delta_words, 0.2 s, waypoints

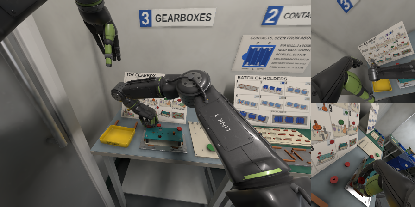R -35 384 448, 3 100 -1, 100 -3 0, 19, tips 15 29 124, 23 64 125, 6 63 125, -10 40 65, -21 39 59. L -138 57 389, 0 100 -1, 10 -1 -100, 96, tips 15 12 123, 21 -106 124, 4 -106 125, -13 -107 122, -28 -104 102. Base. Camera 445, 0 50 87, 100 0 0

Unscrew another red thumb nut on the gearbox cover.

R right 0 ccw 16 close 16t501512496i500496498m500494498r500500497l501500497 L right 0 B500500500
